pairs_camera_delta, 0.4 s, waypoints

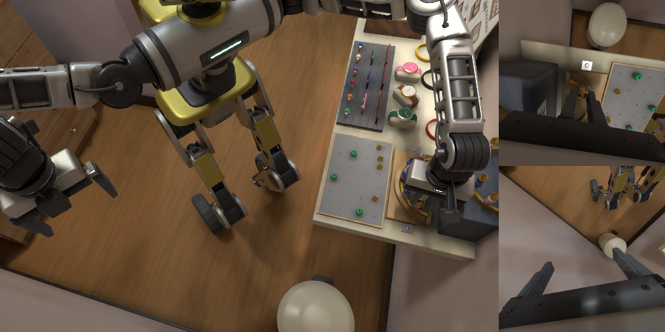R -290 74 606, 9 47 88, 82 -53 20, 110. L 372 76 769, 9 47 88, -93 -29 25, 19. Base. Camera 812, -9 -47 -88

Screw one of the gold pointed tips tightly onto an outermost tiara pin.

R: position x=+0 y=+0 z=+0 | L: position x=+0 y=+0 z=+0 rotation rx=-4.7 ry=-24.7 rz=-46.1 | base forward=+0 left=+0 turn_left=+0.0
